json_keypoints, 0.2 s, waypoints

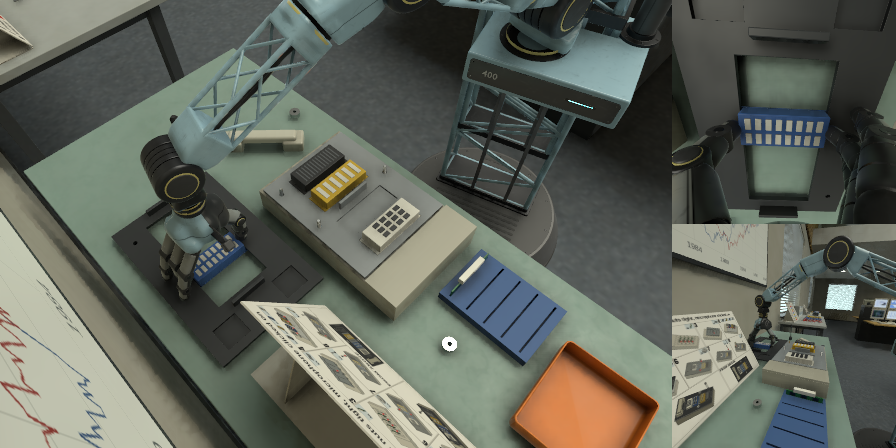R 825 -389 41, 0 -2 -100, 96 -26 0, 113, tips 0 -70 176, 30 95 176, 0 66 179, -30 95 176. Base. Camera 1115 100 899, -46 -30 -84, -50 87 -3
{"arm": {"points": [825.1, -386.9, 160.7, 760.8, -371.6, 40.5, 888.8, -406.7, 40.8], "thumb": [0.0, -69.6, 176.3], "index": [30.3, 94.9, 176.3], "middle": [0.0, 66.4, 178.6], "ring": [-30.3, 94.7, 176.2]}, "base": [0.0, 0.0, 0.000]}

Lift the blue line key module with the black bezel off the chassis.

{"arm": {"points": [824.4, -385.5, 156.0, 767.2, -372.9, 35.6, 881.4, -404.2, 36.4], "thumb": [0.0, -31.4, 174.4], "index": [30.3, 95.7, 175.9], "middle": [0.0, 9.3, 169.6], "ring": [-30.3, 95.1, 175.9]}, "base": [0.4, 0.0, 0.000]}
